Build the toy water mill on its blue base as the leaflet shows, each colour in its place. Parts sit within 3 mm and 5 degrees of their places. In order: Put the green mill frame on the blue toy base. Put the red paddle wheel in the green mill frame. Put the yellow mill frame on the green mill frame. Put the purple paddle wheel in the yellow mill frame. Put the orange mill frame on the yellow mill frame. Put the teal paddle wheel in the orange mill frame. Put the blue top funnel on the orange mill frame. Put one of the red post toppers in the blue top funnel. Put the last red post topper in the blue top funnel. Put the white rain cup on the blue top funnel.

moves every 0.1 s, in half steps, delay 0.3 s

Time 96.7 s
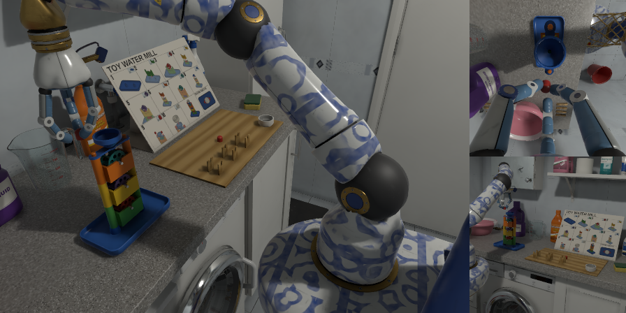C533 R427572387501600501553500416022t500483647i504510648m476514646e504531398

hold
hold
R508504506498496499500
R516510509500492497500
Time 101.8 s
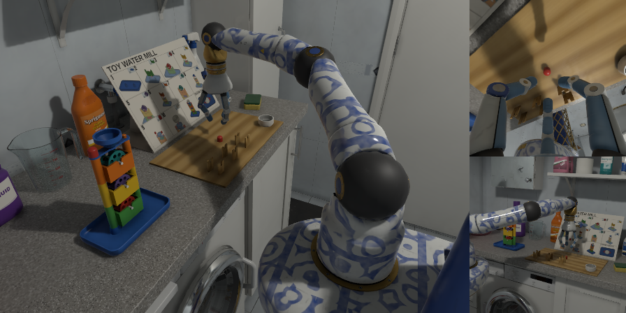C533 R486617493501600499600499501041t500472646i524514646m476514646e546562439

hold
hold
hold
R498516499
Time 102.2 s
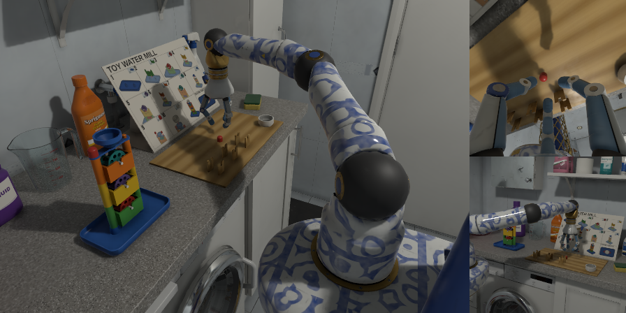C533 R487621494500600500600500503041t500472646i524514646m476514646e546563440

R498534499501500498500
R498546499
R498548499
R500538500
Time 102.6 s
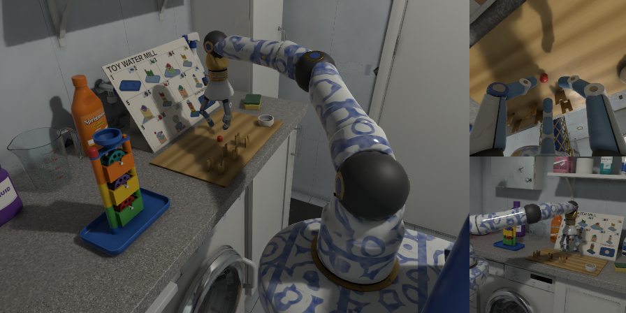C533 R487623494500600500600500503041t500472646i524514646m476514646e547564440

R500526500
R500512500
hold
hold
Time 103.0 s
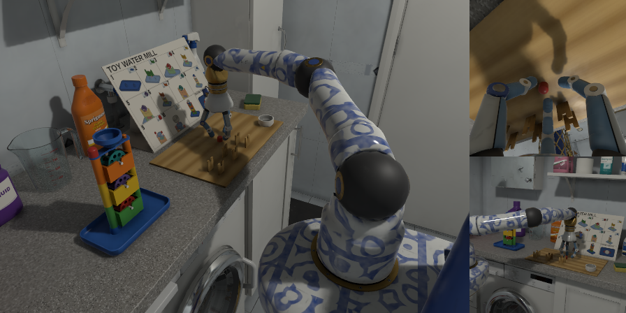C533 R486632494501600500600499503041t500472646i524514646m476514646e547568441

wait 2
Rt500511500m508495502
hold
Rm508495501
Rm511493498
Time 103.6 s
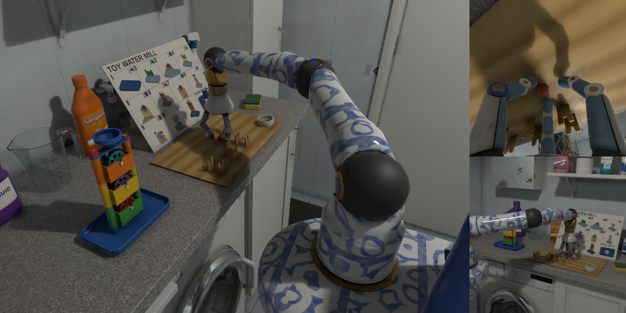C533 R486633494500600500600500503040t500472646i524514646m476514646e547569441

Rm512493497
Rt500501500m512493497
Rt500503500m512492496
Rt500506499m511489495
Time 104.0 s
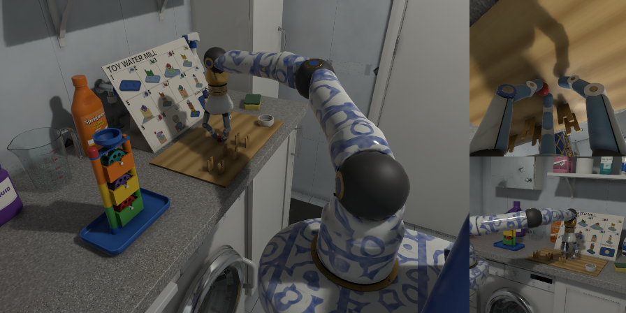C533 R486633494500600500600500503026t500482647i524514646m486509648e547569441

Rt500509498m509490495
Rt500511496
Rt500514494
hold
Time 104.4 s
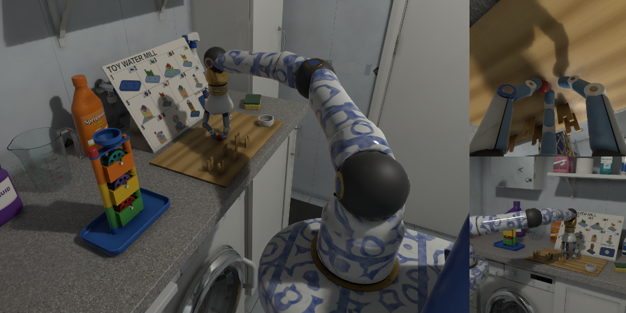C533 R486633494500600500600500503023t500480648i524514646m494508648e547569441

R500498500
R500484500
R498468496e498492499
R488450476500502500500
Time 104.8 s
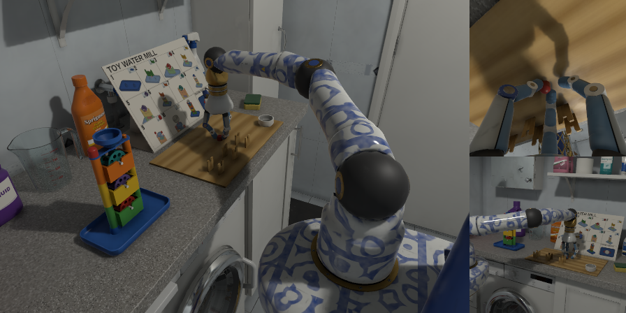C533 R486633494500600500600500503022t500483647i524514646m495510648e547569441

R474438455
R464436438
R458442429
R456448422497502500500
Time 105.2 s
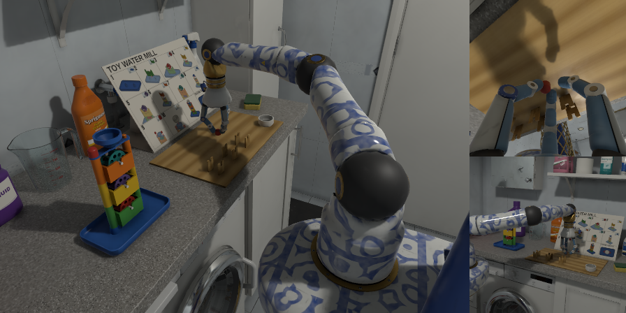C533 R484625491500600501600500502022t500483647i524514646m495510648e548566441

R455450421
R455450421
R453452420500502500500e478472486
R453452420
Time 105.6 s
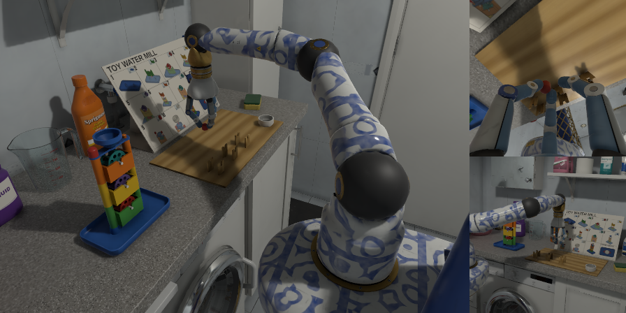C533 R475612474500600501600500502022t500483647i524514646m495510648e547557438

R453452420497502500500
R453450420
R456452422
R455452421500502500500
